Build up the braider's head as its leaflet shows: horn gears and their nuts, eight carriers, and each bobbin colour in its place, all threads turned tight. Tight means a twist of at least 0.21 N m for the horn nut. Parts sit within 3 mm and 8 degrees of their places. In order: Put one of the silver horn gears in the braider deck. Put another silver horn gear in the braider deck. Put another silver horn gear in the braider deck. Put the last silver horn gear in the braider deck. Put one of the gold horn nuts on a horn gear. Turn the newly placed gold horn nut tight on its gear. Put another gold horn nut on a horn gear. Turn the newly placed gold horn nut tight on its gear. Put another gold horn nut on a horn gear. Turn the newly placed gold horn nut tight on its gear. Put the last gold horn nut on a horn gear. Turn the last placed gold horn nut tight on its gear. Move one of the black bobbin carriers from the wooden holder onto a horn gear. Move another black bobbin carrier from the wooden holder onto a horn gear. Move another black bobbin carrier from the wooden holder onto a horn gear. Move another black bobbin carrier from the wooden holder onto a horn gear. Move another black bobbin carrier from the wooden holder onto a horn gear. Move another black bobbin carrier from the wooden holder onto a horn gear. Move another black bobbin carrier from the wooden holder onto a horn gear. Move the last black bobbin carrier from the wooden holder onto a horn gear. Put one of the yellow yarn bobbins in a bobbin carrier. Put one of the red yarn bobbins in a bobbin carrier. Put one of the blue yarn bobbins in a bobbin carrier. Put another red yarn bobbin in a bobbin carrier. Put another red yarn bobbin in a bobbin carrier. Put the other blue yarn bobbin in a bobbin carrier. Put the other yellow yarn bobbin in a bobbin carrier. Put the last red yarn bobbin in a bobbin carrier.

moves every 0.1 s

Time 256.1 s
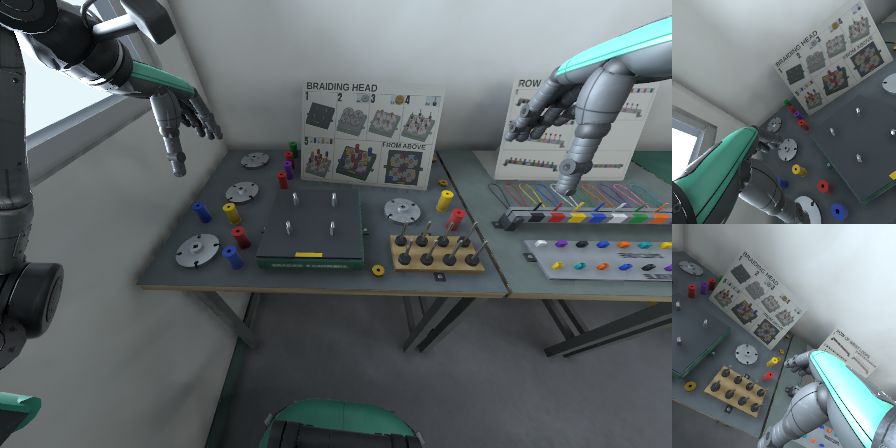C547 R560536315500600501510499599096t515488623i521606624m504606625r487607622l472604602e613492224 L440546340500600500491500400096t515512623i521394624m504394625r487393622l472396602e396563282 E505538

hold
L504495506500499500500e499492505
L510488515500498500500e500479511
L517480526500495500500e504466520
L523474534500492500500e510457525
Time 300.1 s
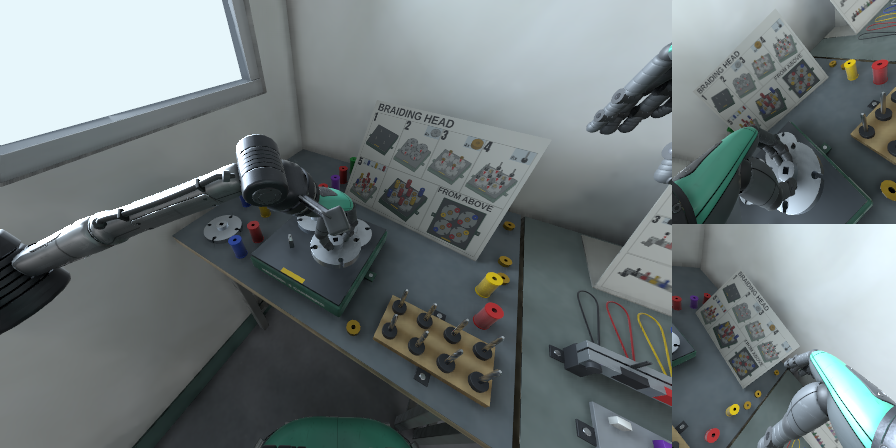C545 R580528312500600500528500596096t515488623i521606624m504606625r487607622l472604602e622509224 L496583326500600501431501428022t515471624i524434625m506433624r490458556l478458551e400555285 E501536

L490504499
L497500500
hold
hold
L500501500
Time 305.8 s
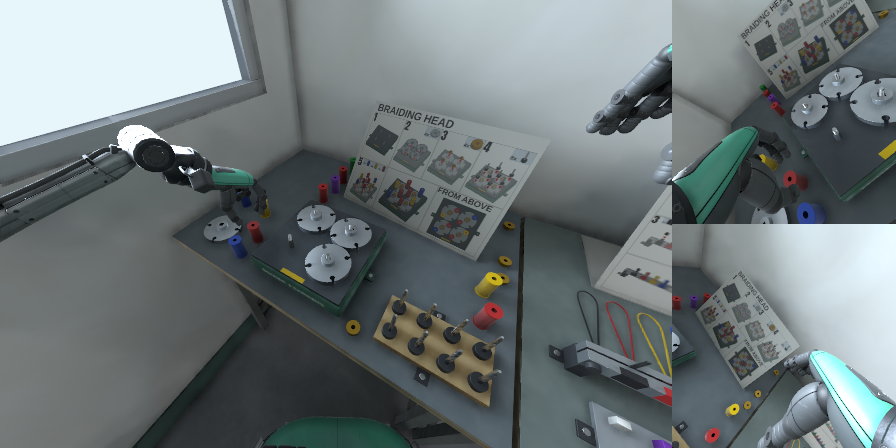C545 R580528312500600500528500596096t515488623i521606624m504606625r487607622l472604602e622510224 L445587351500600500438500421038t515479624i524427625m506427625r490460566l479461559e381549265 E501536

L449505525500497500500
L450507525500497501500
L453515523500497501500
L460522520
L473527513500498500500
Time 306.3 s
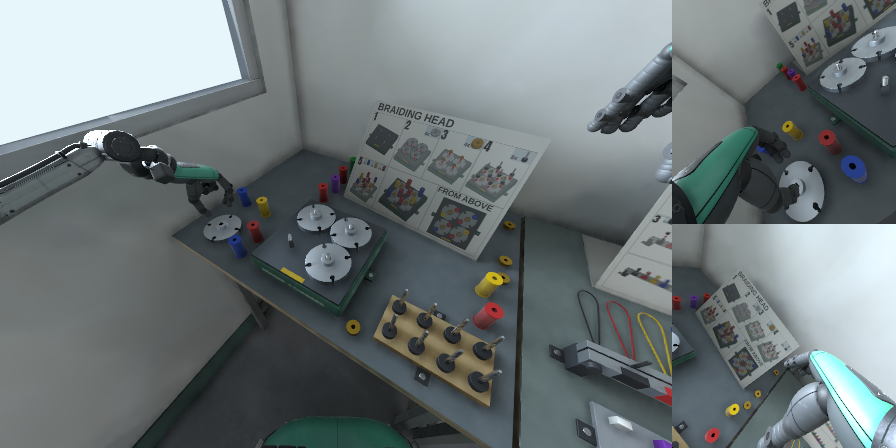C545 R580527312500600500528500596096t515488623i521606624m504606625r487607622l472604602e622509224 L422592363500600499442499418038t515479624i524427625m506427625r490460566l479461559e380549265 E501536

L485524508
L495516502
hold
hold
hold
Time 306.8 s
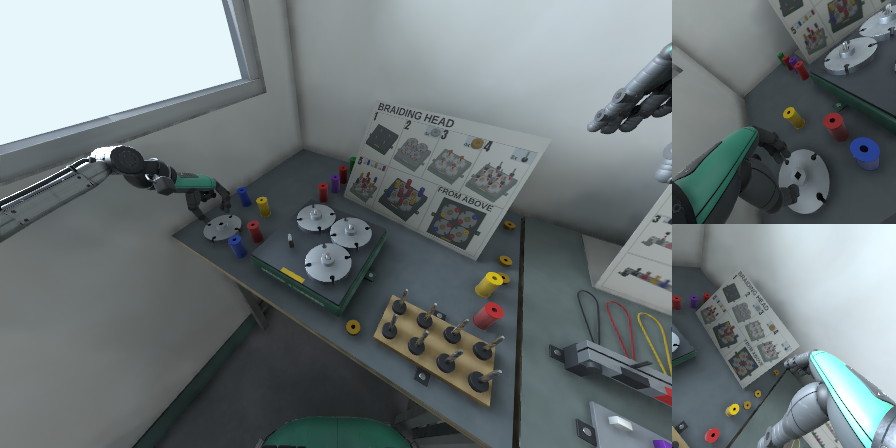C545 R580527312500600500528500596096t515488623i521606624m504606625r487607622l472604602e622509224 L418599365500600500443500418038t515479624i524427625m506427625r490460566l479461559e381551265 E501536

hold
hold
L500505501
L500510502
L500515502
L500516501
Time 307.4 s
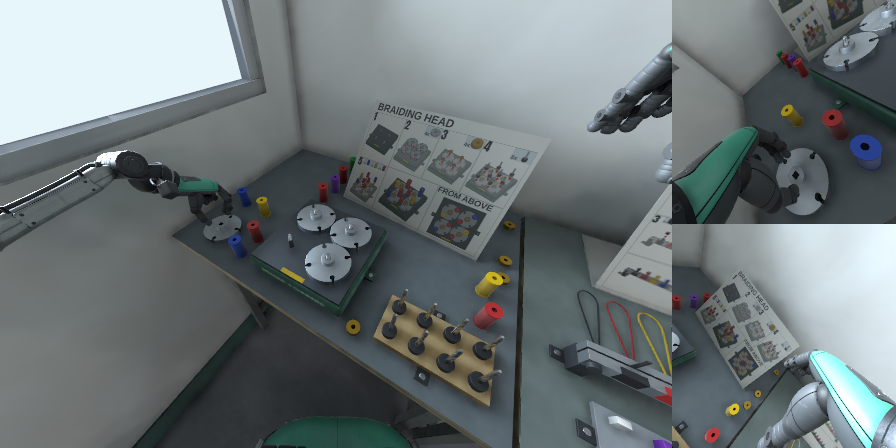C545 R580527312500600500528500596096t515488623i521606624m504606625r487607622l472604602e622509224 L418602365500600500443500418038t515479624i524427625m506427625r490460566l479461559e382553266 E501536

L500517500
L500517500
L500512500
L500507500
L500502500
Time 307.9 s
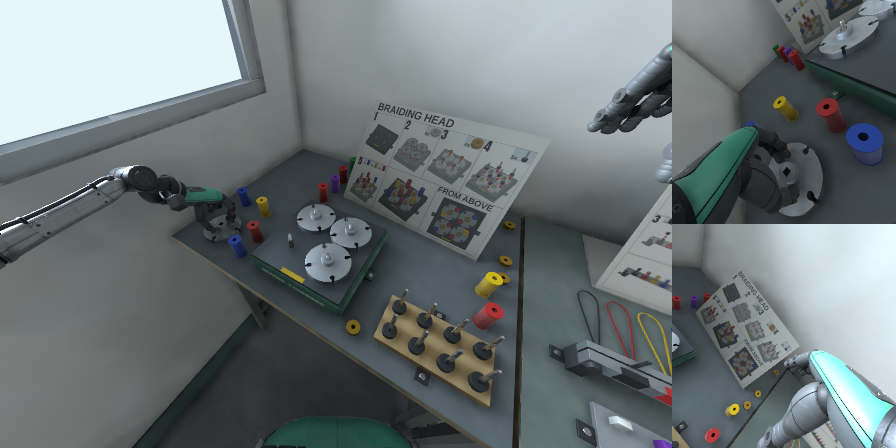C545 R580527312500600500528500596096t515488623i521606624m504606625r487607622l472604602e622509224 L418609365500600500443500418038t515480624i524427625m506427625r490460566l479461559e383555266 E501536

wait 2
Lt500497500i500503500m500502500
Lt500492500i500508500m500508500
Lt500488500i500512500m500511500
Lt500495499i499502499m500502499
Lt501485496i499504498m499504498r500500498l500499498
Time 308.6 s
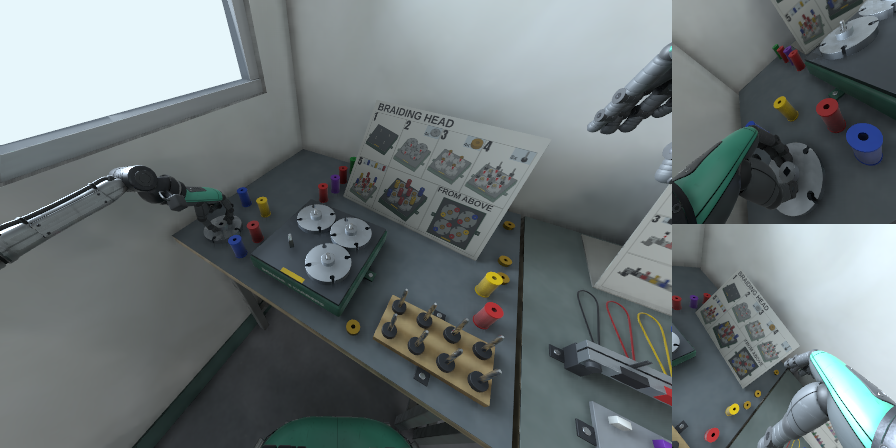C545 R580527312500600500528500596096t515488623i521606624m504606625r487607622l472604602e622509225 L418609365500600500443500418025t515475625i524435626m507434625r490460566l479461559e383555266 E501536

Lt503475491i498509496m499508495r500500497l501500497
L501499500t503473490i499512496m499511495l501499497
L501488500501499500500t503473490i498513496m500512495r500500497l501499497
L503474500501498500500i498514496m500512496r500500497
L508458498501495500500l500500498e494484497
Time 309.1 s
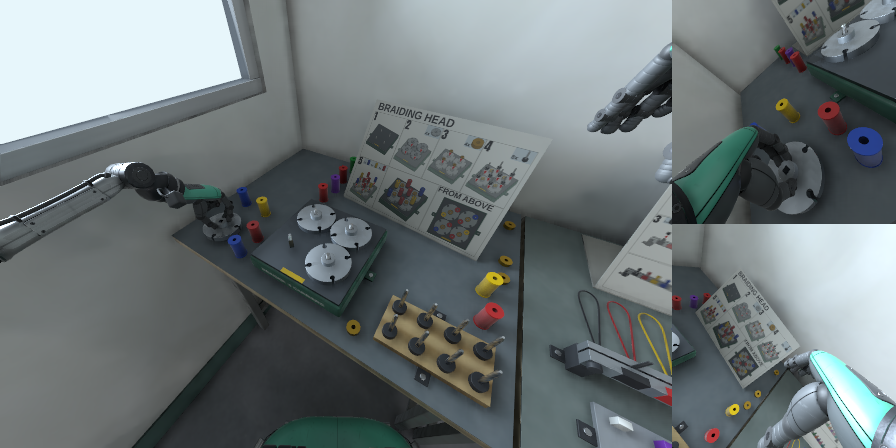C545 R580527312500600500528500596096t515488623i521606624m504606625r487607622l472604602e622509224 L418605365500600500444500417022t515471624i523434624m506434624r490460562l479460555e382553265 E501536

L515451493500493500500r500500497l500500498
L525453488500491500500t502474491l500500498
L534462483500491500500
L542473480500490500500r500499497l500499498
L546480479500489500500
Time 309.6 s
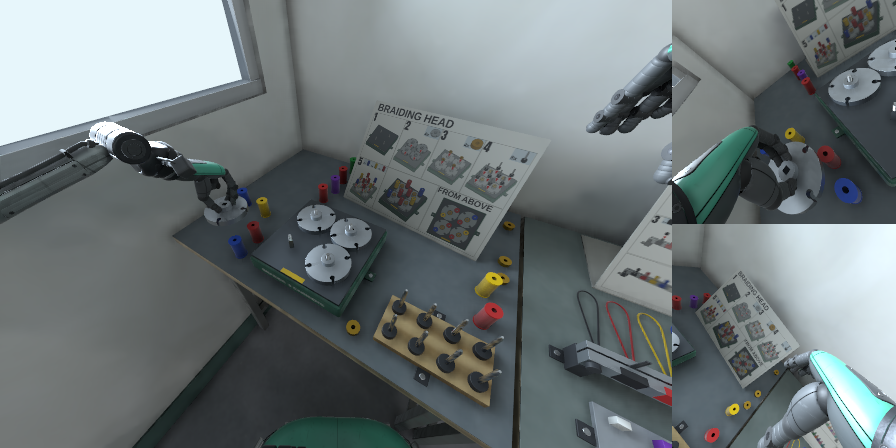C545 R580528312500600500528500596096t515488623i521606624m504606625r487607622l472604602e622509224 L431586359499600501457500410022t515471624i524434625m506434624r490460558l479460553e380548264 E501536

L549487477499488500500
L550490476499489499500
L550491476500489499500r500498499l500499499
L549493477500490500500e515503521
L548495477499491500500e518504524
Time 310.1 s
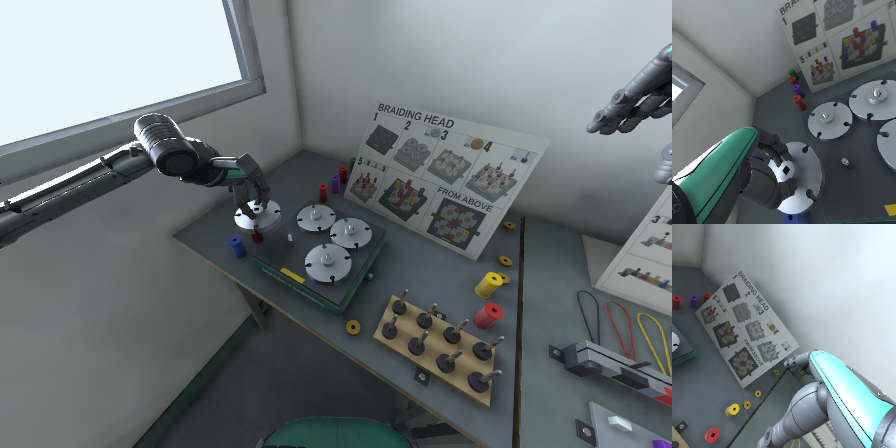C545 R580528312500600500528500596096t515488623i521606624m504606625r487607622l472604602e622509224 L456581347500600501475501403022t515471624i524434625m506434624r490458556l478458551e384549271 E501536

L545498479499492500500e521506525
L536504483500494500500e518508519
L524508489500496500500
L511507494
L504503497
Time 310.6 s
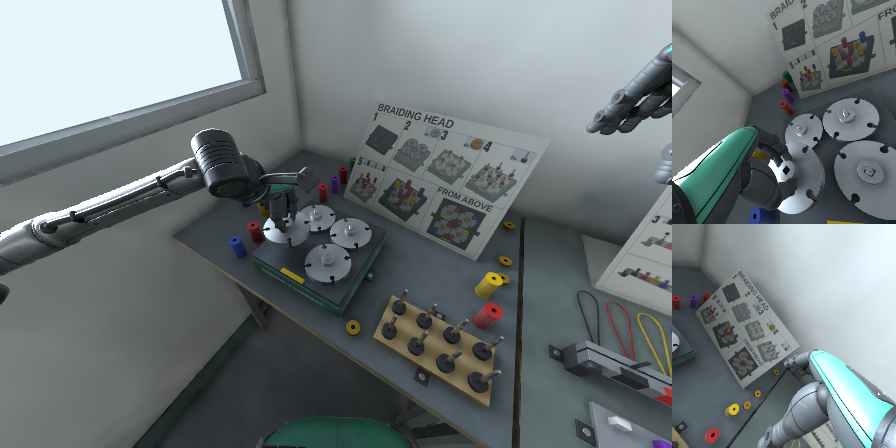C545 R580528312500600500528500596096t515488623i521606624m504606625r487607622l472604602e622509224 L471584340500600500485500401022t515471624i524434625m506434624r490457556l478458550e392552279 E501536

hold
hold
hold
hold
L499501499500501500500
L499503499
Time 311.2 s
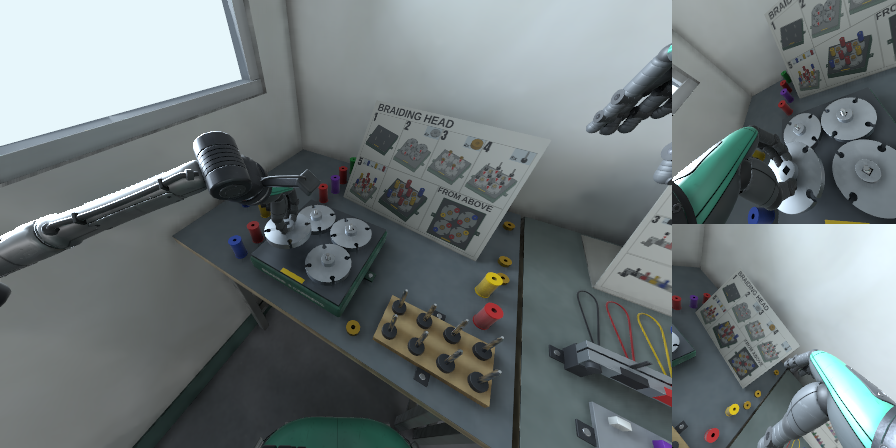C545 R580528312500600500528500596096t515488623i521606624m504606625r487607622l472604602e622509224 L471584340500600500484500401022t515471624i524434625m506434624r490457556l478458550e392553279 E501536

L499505499
L500506499
L500507499
L500506500
L500505500
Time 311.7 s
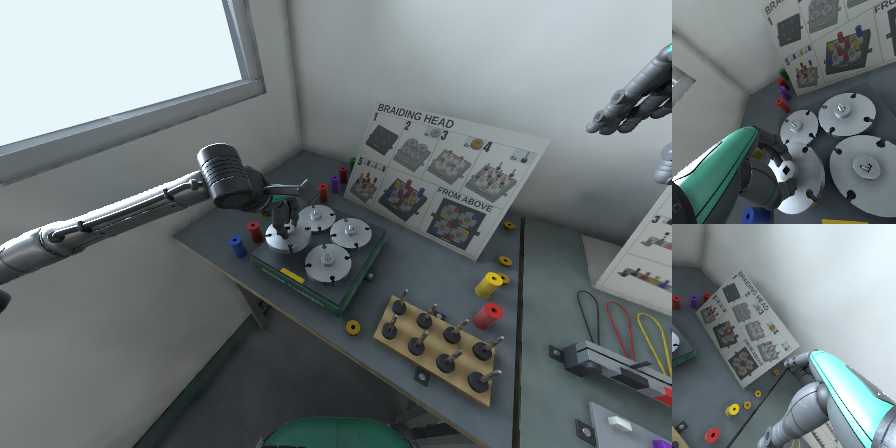C545 R580528312500600500528500596096t515488623i521606624m504606625r487607622l472604602e622509224 L471588340500600500484500401022t515471624i524434625m506434624r490457556l478458550e391554278 E501536

L500504500
L500503499
Lt501475491m500513495
hold
L500498500
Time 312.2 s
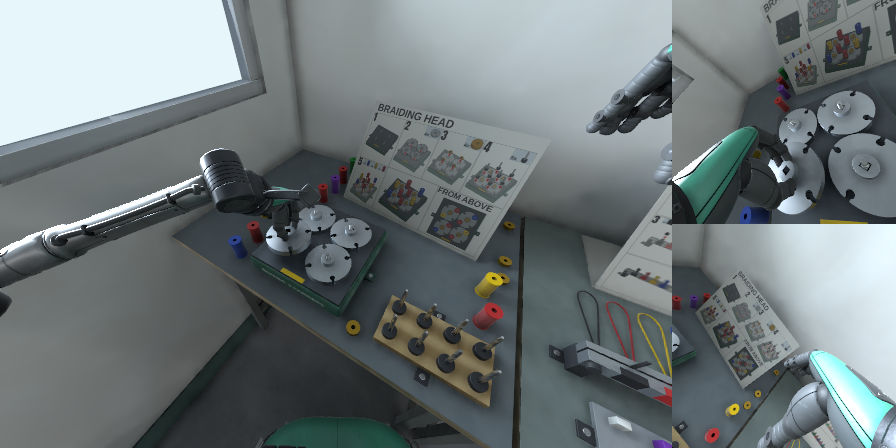C545 R580528312500600500528500596096t515488623i521606624m504606625r487607622l472604602e622509224 L471589340500600500484500401022t514471624i524434625m506434624r490457556l478458550e391554277 E501536

hold
hold
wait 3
L500501499500498500500
L500503499500496500500
L501504499
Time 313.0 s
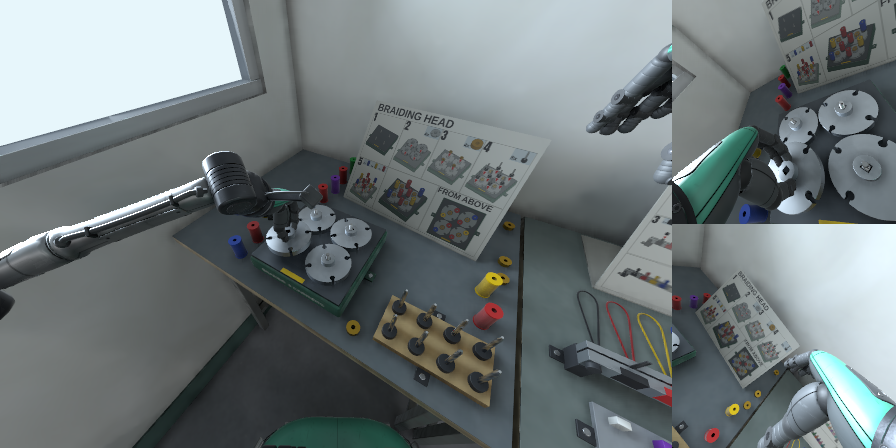C545 R580528312500600500528500596096t515488623i521606624m504606625r487607622l472604602e622509224 L471590339500600500487500401022t514471624i524434625m506434625r490457556l478458550e392555278 E501536

L501504499
L500504500t503474491i498513496
L500505500
hold
L500501499
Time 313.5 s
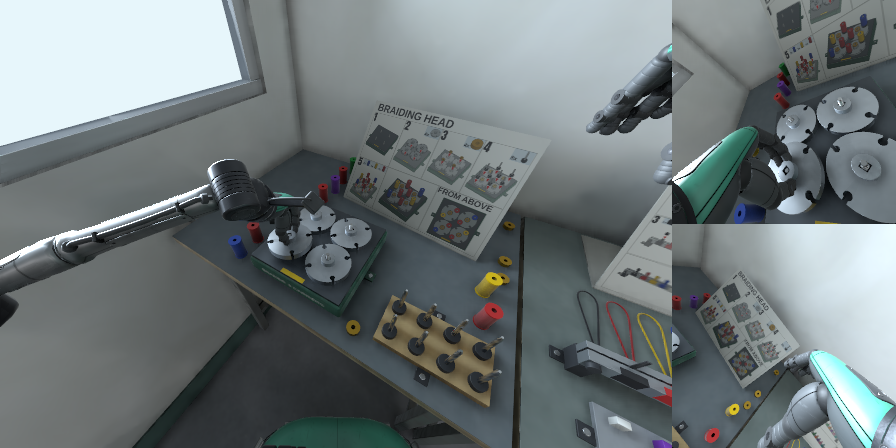C545 R580528312500600500528500596096t515488623i521606624m504606625r487607622l472604602e622509224 L471593340500600500487500401022t514471624i524434625m506434625r490457556l478458550e392556277 E501536

hold
hold
L500505499
L500511499
L500511500
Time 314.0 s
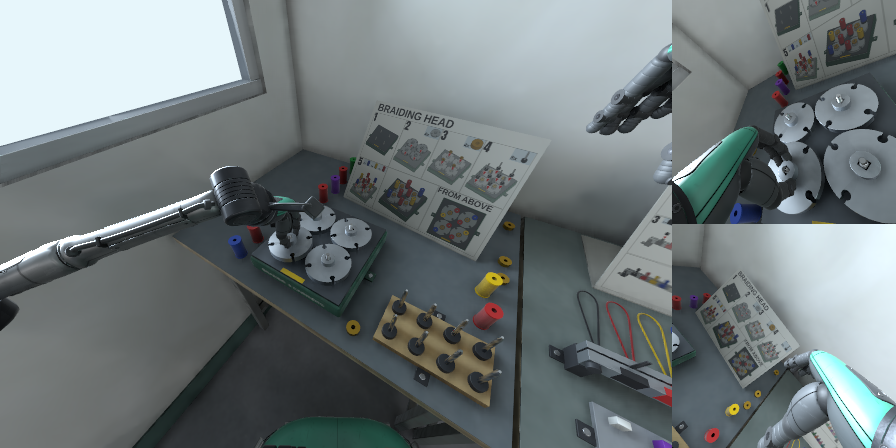C545 R580528312500600500528500596096t515488623i521606624m504606625r487607622l472604602e622509224 L471596339500600500487500401022t514471624i524434625m506434625r490457556l478458550e392557277 E501536

L500507500
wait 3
Lt504474490
hold
hold
Ri501500500r500492501l500499501
Ri502500500m501500500r500462496l502480507
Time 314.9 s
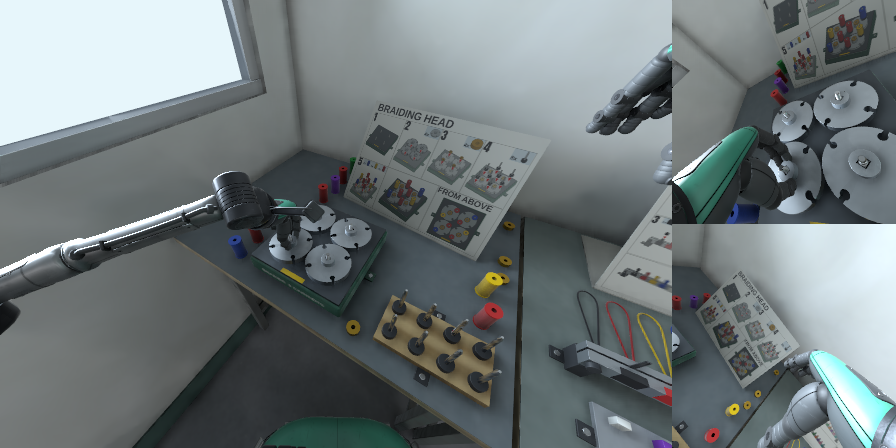C545 R580528312500600500528500596096t515488623i522605624m504606625r488602622l472603603e622509224 L471597340500600500487500401022t514471624i524434625m506434625r490457556l478458550e392558277 E501536

Rm502500500r502437471l505448498
Ri502500500r502446450l507437471
Rr502472451l505458452
Rr501495472
Rl501500484
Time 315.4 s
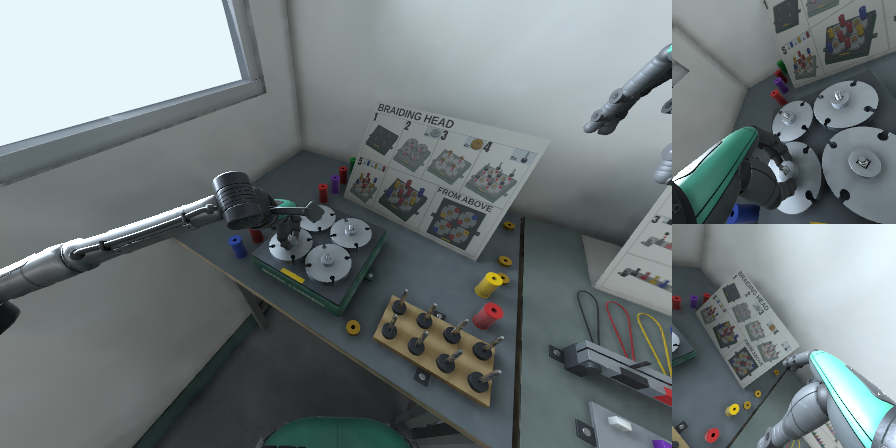C545 R580528312500600500528500596096t515488623i524605624m506606625r490540569l478538565e622509224 L471597340500600500487500401022t514471624i524434625m506434625r490457556l478458550e392558277 E501536

Rr500501497l501500498
Rr500500498l500500498
R502500500500500501500r500500499l500500498
R505501500500501501500
R508502501500502502500l500500499e502507498
R511504502500502503500e503509496
